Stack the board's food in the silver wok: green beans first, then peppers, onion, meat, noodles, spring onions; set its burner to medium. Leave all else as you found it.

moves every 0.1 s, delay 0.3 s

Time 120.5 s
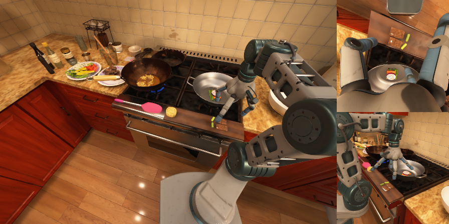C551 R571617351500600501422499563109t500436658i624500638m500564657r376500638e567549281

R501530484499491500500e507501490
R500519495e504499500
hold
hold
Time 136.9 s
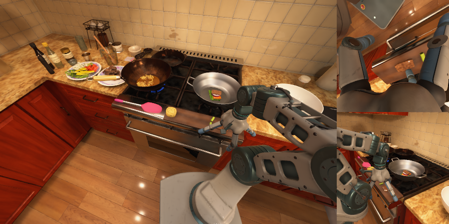C551 R568643331500600500506500600125t500428658i624500638m500572658r376500638e573553263

R500485500500475500500e514495498
R501484500500468500500t500512500m500489500e514493499
R501487501500465500500t500510500m500489500e508495500
R500489502500464500500t500506499i499500501m500491499r501500501
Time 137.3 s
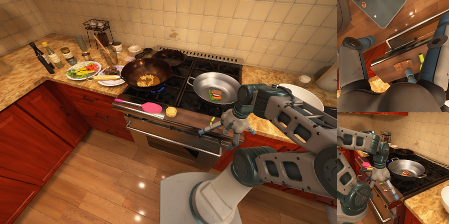C551 R568640331500600500495500600113t500435658i624500638m500567658r376500638e574553262

R501490502500464500500t500504500i500500499m500496500r500500499
R501491502500464500500t500506499i499500500m500492499r501500500
R502491504500464500500t500514498i496500504m500480497r504500504
R504491507500467500500t500499500i501500500m500499500r499500500
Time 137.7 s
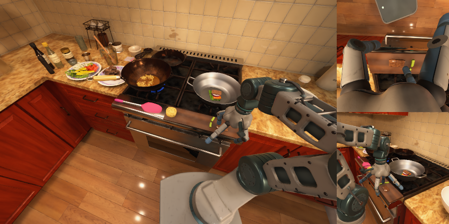C551 R568635331500600500446500584090t500446657i624500638m500554657r376500638e578551262

R505493509500472499500t500495501
R503496506500483499500m500510501
hold
hold
